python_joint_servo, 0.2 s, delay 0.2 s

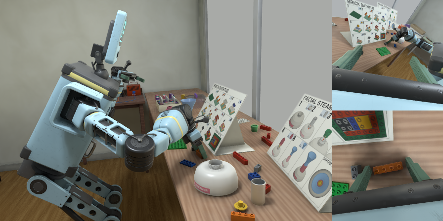R joints 93 50 -60 113 -122 87 47, 558 -247 20, 38 5 -92, 14 -99 1, 79. L joints 32 50 61 140 -54 80 6, 313 309 307, 53 -82 -22, -78 -57 24, 110. Torso joints 307. Base. Camera 284 -1262 478, 13 96 -24, 99 -15 -7
right.servo_j([1.627, 0.881, -1.052, 1.979, -2.130, 1.521, 0.814])
right.gripper.move(0.079)
left.servo_j([0.558, 0.881, 1.071, 2.452, -0.943, 1.396, 0.103])
left.gripper.move(0.110)
torso.move(0.307)
base.move(0.000, 0.000, 0.000)

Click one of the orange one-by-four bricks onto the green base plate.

right.gripper.move(0.025)
